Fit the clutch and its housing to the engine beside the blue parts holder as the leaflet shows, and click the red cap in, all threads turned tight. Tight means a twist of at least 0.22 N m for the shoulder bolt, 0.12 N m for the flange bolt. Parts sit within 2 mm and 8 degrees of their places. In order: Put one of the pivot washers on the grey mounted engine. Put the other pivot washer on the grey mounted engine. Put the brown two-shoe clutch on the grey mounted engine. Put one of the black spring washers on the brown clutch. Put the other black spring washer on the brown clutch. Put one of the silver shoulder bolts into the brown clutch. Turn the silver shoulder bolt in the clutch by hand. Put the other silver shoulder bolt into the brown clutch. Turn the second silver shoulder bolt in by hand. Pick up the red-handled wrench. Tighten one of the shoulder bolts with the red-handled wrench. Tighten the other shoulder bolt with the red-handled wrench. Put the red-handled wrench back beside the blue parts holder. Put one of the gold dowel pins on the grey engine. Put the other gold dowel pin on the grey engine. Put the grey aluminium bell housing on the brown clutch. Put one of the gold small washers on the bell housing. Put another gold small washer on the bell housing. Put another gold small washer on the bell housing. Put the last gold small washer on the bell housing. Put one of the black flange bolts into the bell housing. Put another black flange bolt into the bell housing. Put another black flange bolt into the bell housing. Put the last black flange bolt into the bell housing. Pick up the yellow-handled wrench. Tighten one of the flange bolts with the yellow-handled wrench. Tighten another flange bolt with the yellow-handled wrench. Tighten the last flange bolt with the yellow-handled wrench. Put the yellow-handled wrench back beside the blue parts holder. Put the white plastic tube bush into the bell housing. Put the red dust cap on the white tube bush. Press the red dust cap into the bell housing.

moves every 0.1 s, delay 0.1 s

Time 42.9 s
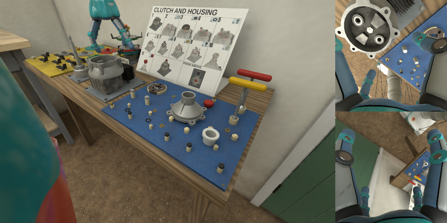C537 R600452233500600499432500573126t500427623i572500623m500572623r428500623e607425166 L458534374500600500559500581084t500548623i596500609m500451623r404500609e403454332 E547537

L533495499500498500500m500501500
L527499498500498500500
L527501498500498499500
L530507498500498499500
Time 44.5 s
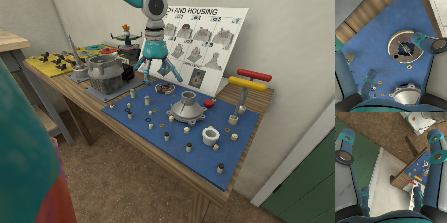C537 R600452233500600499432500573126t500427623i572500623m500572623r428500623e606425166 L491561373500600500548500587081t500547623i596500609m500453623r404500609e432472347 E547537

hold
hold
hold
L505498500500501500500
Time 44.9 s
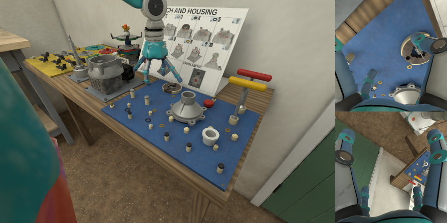C537 R600452233500600499432500573126t500427623i572500623m500572623r428500623e606425166 L491561373500600500548500588081t500547623i596500609m500453623r404500609e432472347 E547537

L510498501500502500500
L514498501500503500500
L516499501500504500500
L517499501500504500500
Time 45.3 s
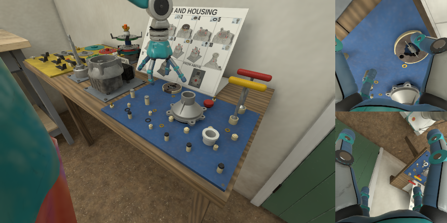C537 R600452233500600499432500573126t500427623i572500623m500572623r428500623e606425166 L495561373500600500551500586081t500547623i596500609m500453623r404500609e435473348 E547537

L517498501501503499500
L514498501501503499500
L510499500500503500500
L506499500
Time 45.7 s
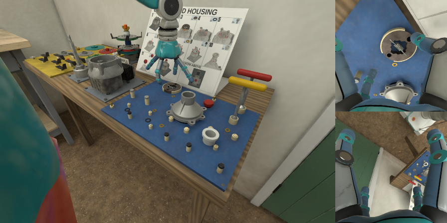C537 R600452233500600499432500573126t500427623i572500623m500572623r428500623e606425166 L502561374500600500556500583081t500547623i596500609m500453623r404500609e441475349 E547537

L503499500
L501498500
hold
hold
hold
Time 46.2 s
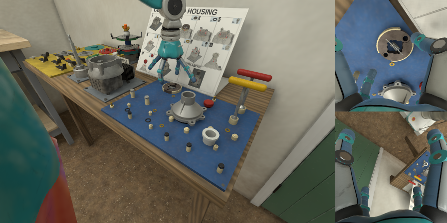C537 R600452233500600499432500573126t500427623i572500623m500572623r428500623e606425166 L504561374500600500556500583081t500547623i596500609m500453623r404500609e443475349 E547537

L501505499
L503512499500501500500
L504518499500502500500
L504519500
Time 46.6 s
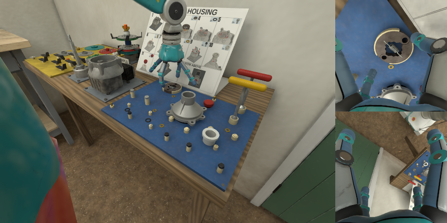C537 R600452233500600499432500573126t500427623i572500623m500572623r428500623e606425166 L505565374500600500557500582081t500547623i596500609m500453623r404500609e444477349 E547537

L503515500
L500510500
hold
hold
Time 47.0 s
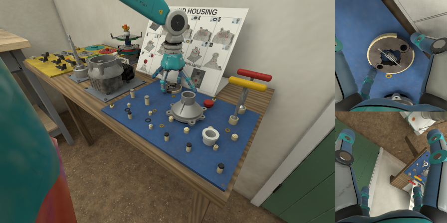C537 R600452233500600499432500573126t500427623i572500623m500572623r428500623e606425166 L506571374500600500558500582081t500547623i596500609m500453623r404500609e447482348 E547537

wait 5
Lt500495500m500505500
hold
Lt500495500m500505500
Lt500495500m500505500
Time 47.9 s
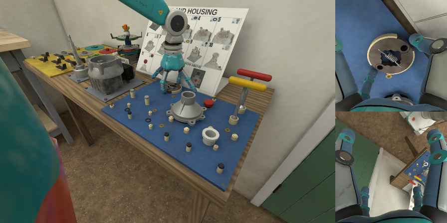C537 R600452233500600499432500573126t500427623i572500623m500572623r428500623e606425166 L506571374500600500558500582074t500543623i596500609m500456623r404500609e447482348 E547537

Lt500496500m500505500
Lt500499500m500505500
Lt500498500
Lt500491499i497500503m500513498r503500503
Lt500485497i495500504m500521495r505500504
Lt500484496i495500504m500523494r505500504
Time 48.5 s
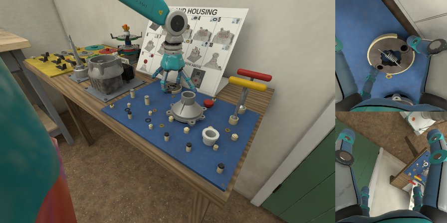C537 R600452233500600499432500573126t500427623i572500623m500572623r428500623e606425166 L506571374500600500558500582067t500540623i596500609m500460623r404500609e447482348 E547537

Lt500483495i495500504m500524493r505500504
Lt500483496i495500504r505500504
Li495500504r505500504
Li494500504r506500504
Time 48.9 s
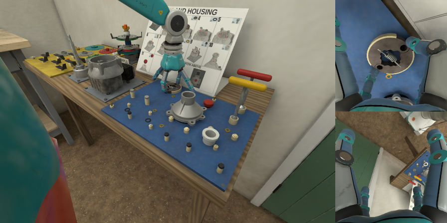C537 R600452233500600499432500573126t500427623i572500623m500572623r428500623e606425166 L506571374500600500558500582064t500539623i590500614m500461623r410500614e447482348 E547537

hold
L499496499i496500502r504500502
L499492499i496500502r504500502
L500488500i495500502r505500502
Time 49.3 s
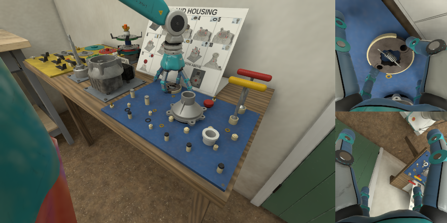C537 R600452233500600499432500573126t500427623i572500623m500572623r428500623e606425166 L506571374500600500558500582064t500538623i583500618m500461623r417500618e447482348 E547537

L501487500i495500503r505500503
L500483499500496500500i495500502r505500502
L497476499500489500500
L492466500500482500500
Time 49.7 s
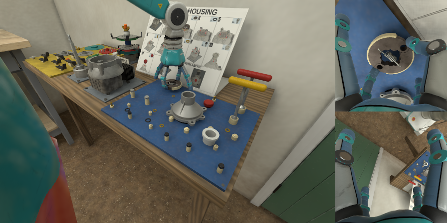C537 R600452233500600499432500573126t500427623i572500623m500572623r428500623e606425166 L506566374500600500556500583064t500538623i578500621m500461623r422500621e446479349 E547537

L485459500500476500500e480473500
L473457501500471500500
L461461503500468500500
L453469503500468500500
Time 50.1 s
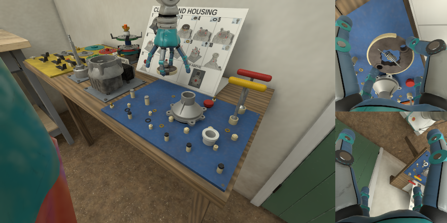C537 R600452233500600499432500573126t500427623i572500623m500572623r428500623e606425166 L499551375500600500525500597064t500538623i576500621m500461623r424500621e437469348 E547537

L452477503500470500500
L457485502500475500500
L465491502500480500500
L469494502500482500500
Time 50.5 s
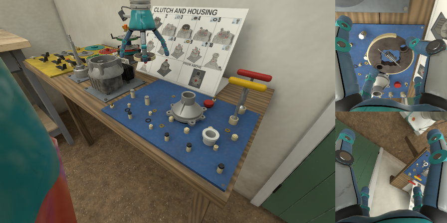C537 R600452233500600499432501573126t500427623i572500623m500572623r428500623e606425166 L480541376500600500482500598064t500538623i576500621m500461623r424500621e420461343 E547537

L469495502500482500500
L463495502500480500500
L454494503500475500500
L451495504500473500500
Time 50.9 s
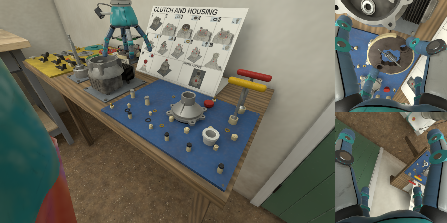C537 R600452233500600499432500573126t500427623i572500623m500572623r428500623e606425166 L466540377500600500455500589064t500538623i576500621m500461623r424500621e411458338 E547537

L455497503500474500500
L465499502500480500500
L478501501500487500500
L488501501500493500500
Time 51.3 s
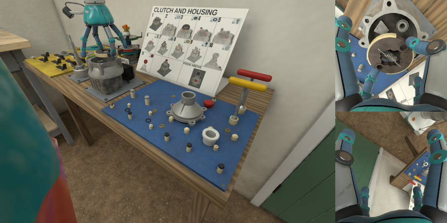C537 R600452233500600499432500573126t500427623i572500623m500572623r428500623e606425166 L447539379500600500426500567064t500538623i576500621m500461623r424500621e402454331 E547537

L494500500500496500500
L497499500
hold
hold
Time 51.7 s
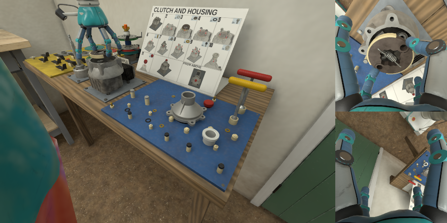C537 R600452233500600499432501573126t500427623i572500623m500572623r428500623e606425166 L444540379500600500421500561064t500538623i576500621m500461623r424500621e400454330 E547537

hold
L500503500
L500508501
L500509501
